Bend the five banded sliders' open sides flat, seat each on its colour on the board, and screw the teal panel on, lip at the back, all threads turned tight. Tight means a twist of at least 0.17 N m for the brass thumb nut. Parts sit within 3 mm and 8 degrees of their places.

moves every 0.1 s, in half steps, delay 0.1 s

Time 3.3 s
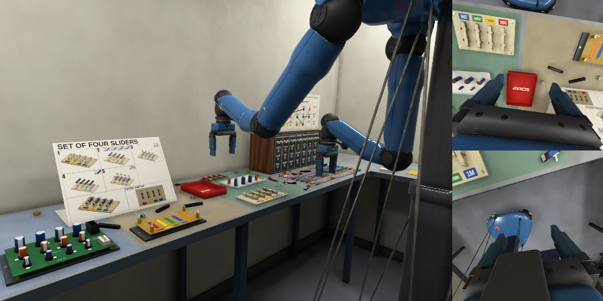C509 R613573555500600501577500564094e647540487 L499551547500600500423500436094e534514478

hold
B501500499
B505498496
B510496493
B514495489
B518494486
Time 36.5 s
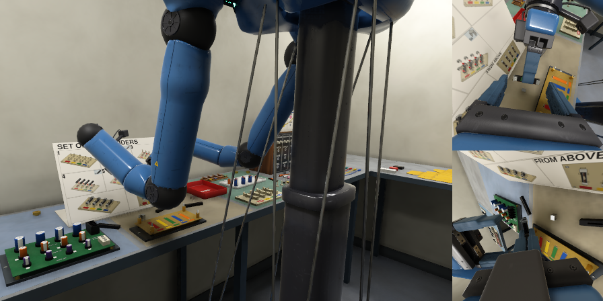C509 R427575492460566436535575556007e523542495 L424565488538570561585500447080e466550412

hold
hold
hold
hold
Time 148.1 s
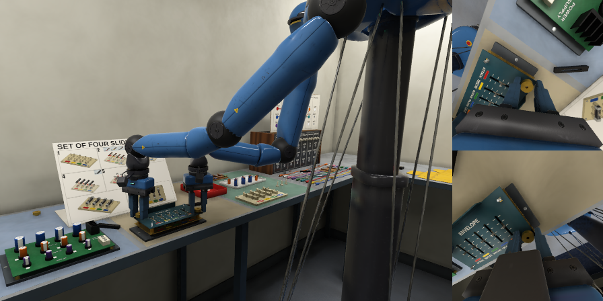C509 R479592485500600500586500552030e555539507 L432592470500600500402500521030e501515434

R500498500500390500500 L500500500501392498500
R500498500500390500500 L500500500501392498500
R500500500500392500500 L500500500500392500500
R500500500500392500500 L500498500500390500500
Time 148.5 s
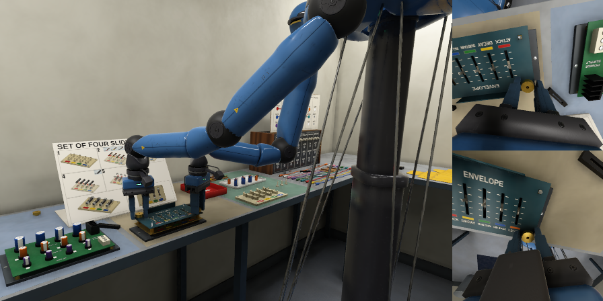C509 R478592485500600500519500598030e555539507 L432592471500600500419500442030e501515434

R500500500500390500500 L500498500500390500500
R500500500500390500500 L500498500500392500500
R500498500500392500500 L502500501501392498500
R500498500500392500500 L500500500501390498500
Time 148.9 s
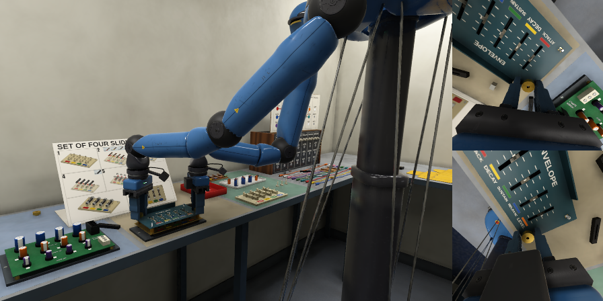C509 R478592485500600500431500573030e555539507 L432592471500600500500500400030e501515434

R500500500500390500500 L500500500500390500500
R502500501500390500500 L501500498500392500500
R502500501500392500500 L501498498500392500500
R500500500500392500500 L500498500500390500500
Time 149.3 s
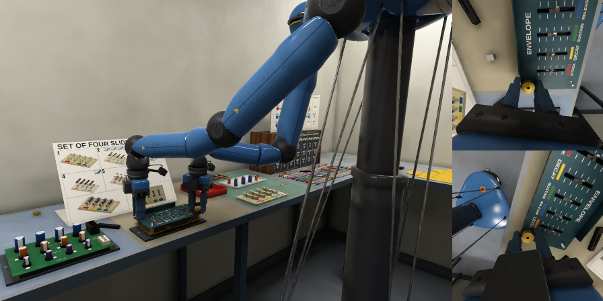C509 R479592485500600500400500508030e555539507 L432592470500600500567500426030e501515434

R500498500500390500500 L502500501501390498500
R500498500499390502500 L500500500501392498500
R500500500500392500500 L500500500500392500500
R500500500500392500500 L500498500500390500500
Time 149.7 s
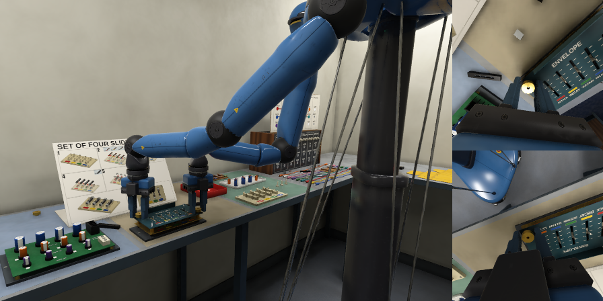C509 R478592485500600500435500424030e555539507 L432592470500600500599500511030e501515434

R501498498500398500470 L500498500500396500470
R502500499500432500500 L500498500500432500500
R500500500500470500500 L502500501500472500500
L502500501500492500500
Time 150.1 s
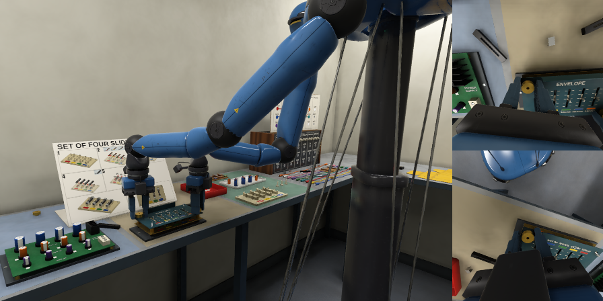C509 R478592485500600500473500404024e555539507 L432592470500600500586500551023e501515434

L500500500
R500500500500500500500
hold
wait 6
R500502500500546500500 L500500500500546500500
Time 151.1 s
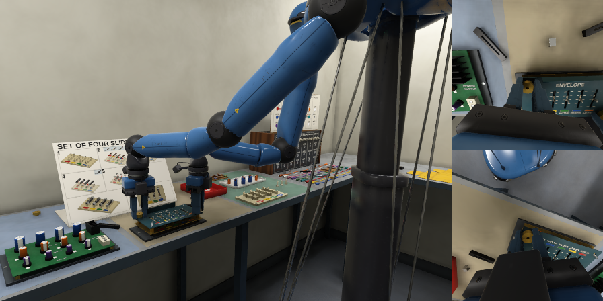C509 R478592485500600500468500405022e555539507 L432592471500600500588500547022e501515434

R500502500500594500500 L500500500500594500500
R500502500500608500500 L500500500500608500500
R500502500500610500500 L498500499499608502500
R500502500500610500500 L498500499499608502500
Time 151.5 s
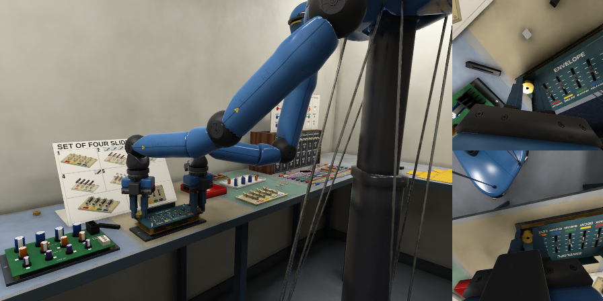C509 R478592485500600500413500450022e555539507 L432592471500600500597500477022e501515434

R500502500500610500500 L498500499499610502500
R500502500500610500500 L498500499500610500500
R500502500500610500500 L498500499500610500500
R500502500500608500500 L496500501501608502500
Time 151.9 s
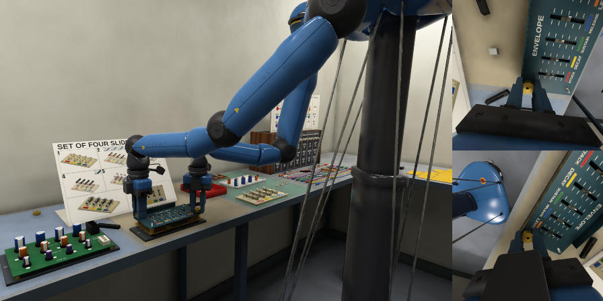C509 R478592485500600500409500541022e555539507 L432592470500600500538500408022e501515434

R500502500500608500500 L496500501502608501500
R500502500500610500500 L496500501502610501500
R500502500500610500500 L496500501501610502500
R500502500500608500500 L495500503501608502500
